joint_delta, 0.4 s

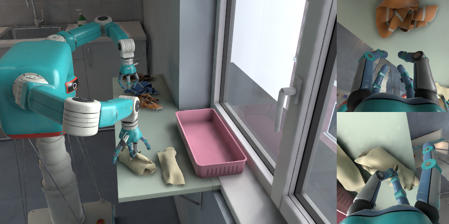R joints 77 77 -87 127 84 -71 -48, 364 -295 64, 0 0 -100, -43 90 -1, 0, tips 0 -5 125, 80 0 120, 0 2 126, -76 0 122. L joints 88 64 -80 121 -84 81 74, 388 211 138, -2 0 -100, 100 -1 -2, 34, tips 0 24 123, 24 0 123, 0 -24 123, -24 0 123. Torso joints 384. Base. Camera 335 -1285 768, 15 87 -47, 98 -18 -1

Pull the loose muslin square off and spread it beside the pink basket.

R531476521483538470507500t500526481i498500501m500461469r500500500 L500500500500500500500501t500500500i500500500m500500500r500500500 B500500500
